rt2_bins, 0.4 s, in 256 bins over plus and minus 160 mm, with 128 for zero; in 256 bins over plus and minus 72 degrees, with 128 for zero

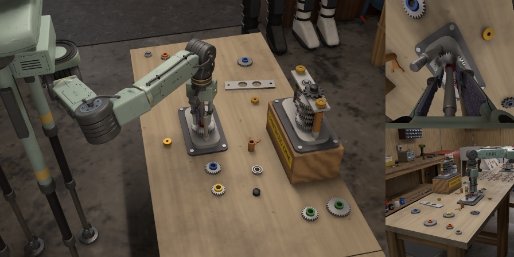R 641 -135 74, 0 0 -100, -85 52 0, 26. Base. Camera 437 -1233 1054, 11 73 -68, 98 -19 -4

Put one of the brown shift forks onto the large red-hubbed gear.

0 128 128 184 128 128 128 200 128 128 128
